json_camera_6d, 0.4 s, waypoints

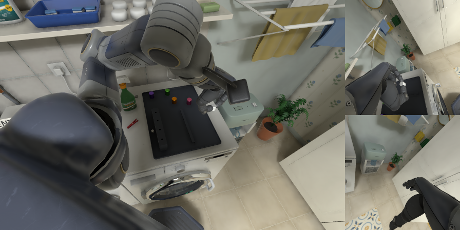R 464 297 301, 0 62 79, 63 -61 48, 96, tips 15 -12 123, 21 106 124, 4 106 125, -13 107 122, -28 104 102. L 102 -16 387, 0 62 79, -83 44 -34, 2, tips 18 -34 106, 18 -57 108, 7 -45 63, -10 -43 56, -22 -42 51. Base. Head 39 52. Camera 676, 0 -62 -79
{"right": {"position": [0.464, 0.297, 0.301], "rotation": [-0.776, -0.496, 0.390, 0.631, -0.610, 0.480], "gripper": 0.096, "thumb": [0.015, -0.012, 0.123], "index": [0.021, 0.106, 0.124], "middle": [0.004, 0.106, 0.125], "ring": [-0.013, 0.107, 0.122], "little": [-0.028, 0.104, 0.102]}, "left": {"position": [0.102, -0.016, 0.387], "rotation": [0.557, 0.654, -0.512, -0.830, 0.438, -0.344], "gripper": 0.002, "thumb": [0.018, -0.034, 0.106], "index": [0.018, -0.057, 0.108], "middle": [0.007, -0.045, 0.063], "ring": [-0.010, -0.043, 0.056], "little": [-0.022, -0.042, 0.051]}, "base": [0.000, 0.000, 0.000], "head": [0.681, 0.906]}

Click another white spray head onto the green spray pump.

{"right": {"position": [0.468, 0.297, 0.305], "rotation": [-0.776, -0.498, 0.386, 0.630, -0.607, 0.484], "gripper": 0.096, "thumb": [0.015, -0.012, 0.123], "index": [0.021, 0.106, 0.124], "middle": [0.004, 0.106, 0.125], "ring": [-0.013, 0.107, 0.122], "little": [-0.028, 0.104, 0.102]}, "left": {"position": [0.107, -0.018, 0.390], "rotation": [0.558, 0.656, -0.509, -0.830, 0.435, -0.349], "gripper": 0.000, "thumb": [0.018, -0.041, 0.103], "index": [0.021, -0.046, 0.102], "middle": [0.007, -0.045, 0.062], "ring": [-0.010, -0.043, 0.056], "little": [-0.021, -0.041, 0.051]}, "base": [-0.046, 0.039, 0.130], "head": [0.681, 0.906]}
